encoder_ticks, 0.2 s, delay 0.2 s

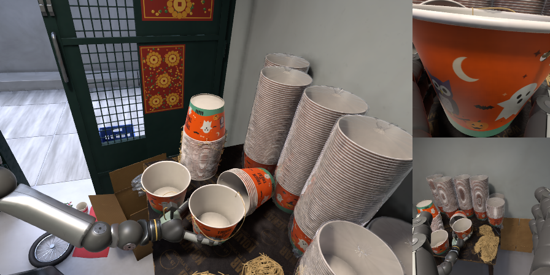R joints 51 23 -3 144 -84 -20 -161, 465 -13 644, 56 82 -7, 83 -56 0, 126, tips 0 -75 145, 23 74 147, 0 74 147, -23 74 147. L joints 4 -7 21 72 27 15 91, 578 506 87, 68 73 -7, 73 -68 0, 124, tips 0 75 145, 23 -70 147, 0 -66 147, -23 -63 147. Torso joints 792. Camera 738 102 716, -35 73 -59, 87 48 8
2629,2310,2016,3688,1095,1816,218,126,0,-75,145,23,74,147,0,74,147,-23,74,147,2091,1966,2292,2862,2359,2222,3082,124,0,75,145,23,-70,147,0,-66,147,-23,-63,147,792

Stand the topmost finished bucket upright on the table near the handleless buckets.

2629,2310,2016,3688,1095,1816,218,126,0,-75,145,23,74,147,0,74,147,-23,74,147,2101,1970,2296,2833,2359,2243,3088,109,0,71,147,23,-68,148,0,-62,148,-23,-61,148,792
